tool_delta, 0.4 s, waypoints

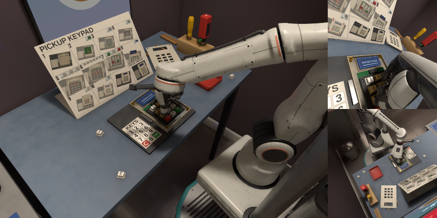R 5 648 625, 0 100 -1, 3 1 100, 5, tips 24 47 155, 25 86 156, 9 62 105, -14 57 94, -30 55 85. Base. Camera 1542, 1 73 69, 100 -1 0

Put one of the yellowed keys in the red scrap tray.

R500500498500500500495t501504498i501496498m500499491r500500493l501501493 B500500500
